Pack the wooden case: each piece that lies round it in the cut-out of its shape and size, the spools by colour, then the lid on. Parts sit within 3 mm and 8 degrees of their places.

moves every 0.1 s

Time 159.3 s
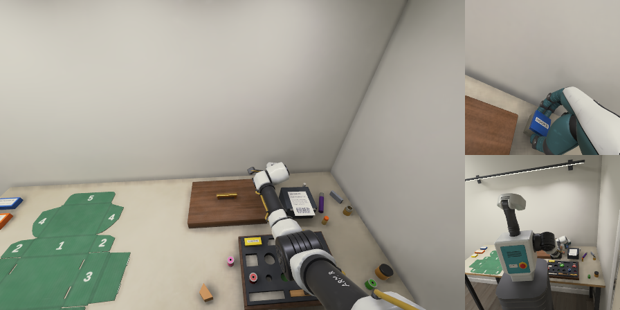C539 R545668411503599517517483597034t515523624i524572625m506572625r490540560l479539554e538615300

R499496499r500501497l500500498
R499484499
R499470498
R498454495500498500500r499501499l500501499
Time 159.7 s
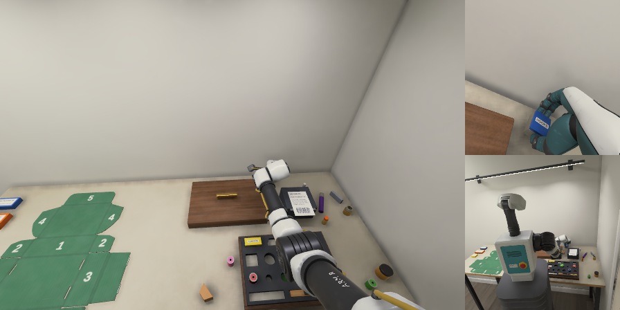C539 R545663411503598517517483597034t515523624i524572625m506572625r490541558l479539552e539616299

R497447488499494500500
R494453478498488499500
R491467468497483499500t500512498r500501499l500501499
R488482463497480499500
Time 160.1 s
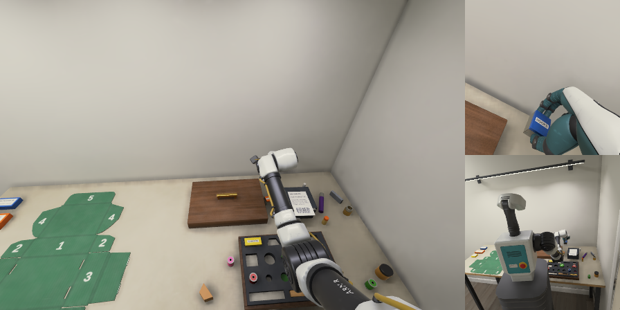C539 R542646404502599515503485599034t515523624i524572625m506572625r490541557l478541551e543620294

R488490462498479499500
R488497462498479499500
R488498462498478500500
R488499462497478500500
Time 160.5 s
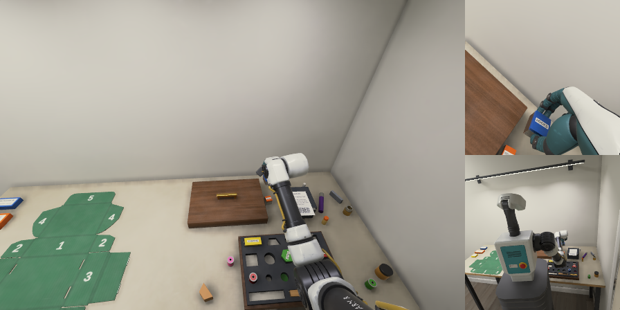C539 R538644389499599513475487596034t515523625i524572625m506572625r490542556l478541551e549625285

R488499461498479500500
R489499462498479500500
R489499462498479501500
R489498462498479501500
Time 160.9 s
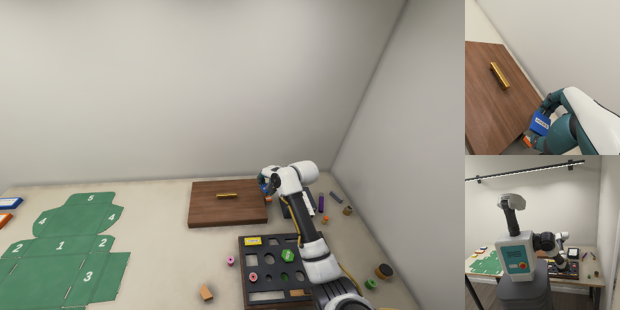C539 R533644374496599510448490585034t515523625i524572625m506572625r490542556l478541551e558628277

R488499462498479501500
R488499462499479501500
R488499463499479501500
R488499462499479501500
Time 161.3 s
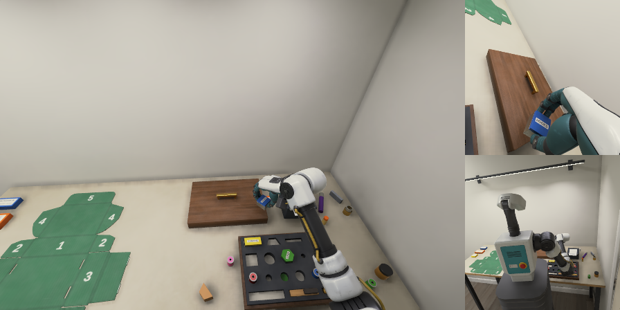C539 R529644361493600507429490569034t515523625i524572625m506572625r490542556l478541551e566629270

R488499463499479502500
R489499463499479502500
R489499463499479502500
R488499462500479502500
